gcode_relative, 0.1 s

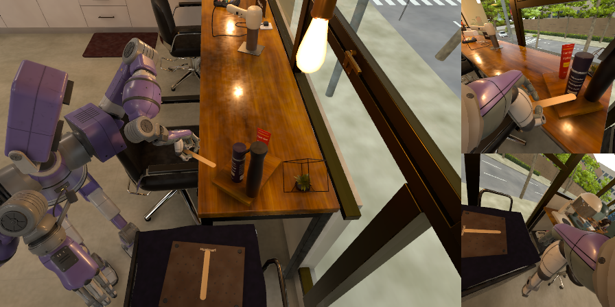R 540 -75 217, 0 0 -100, 100 0 0, 96, tips 15 -12 123, 21 106 124, 4 106 125, -13 107 122. L 385 371 131, 49 10 -87, 21 -98 0, 6, tips 18 -32 107, 19 -60 108, 6 -45 63, -10 -43 56. Camera 887 -27 891, -42 50 -76, 75 66 2

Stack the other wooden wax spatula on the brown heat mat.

T2 G91 G1 X14.3 Y-12.8 Z0.4 A-0.3 B-0.1 C-4.2 S0.0
